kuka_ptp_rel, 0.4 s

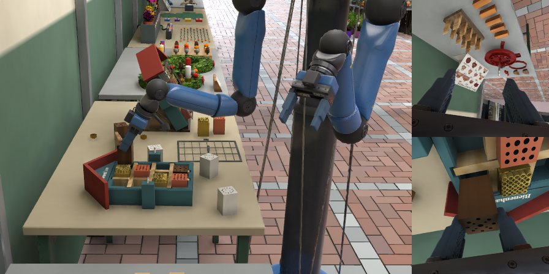R joints 41 -5 115 -10 -81 19, 369 -522 143, 24 -44 -87, 88 48 0, 48. L joints -10 18 135 0 -109 0, 554 132 406, 69 -12 -71, 17 99 0, 72. Torso joints 805. Base. Camera 1655 456 797, -83 -43 -36, -47 88 2

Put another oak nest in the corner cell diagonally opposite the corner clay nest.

R: PTP_REL {A1 0.03, A2 -0.18, A3 -0.50, A4 0.00, A5 0.69, A6 0.10}
R: GRIP(37.8)
L: PTP_REL {A1 0.01, A2 -0.02, A3 0.08, A4 0.01, A5 -0.04, A6 0.00}
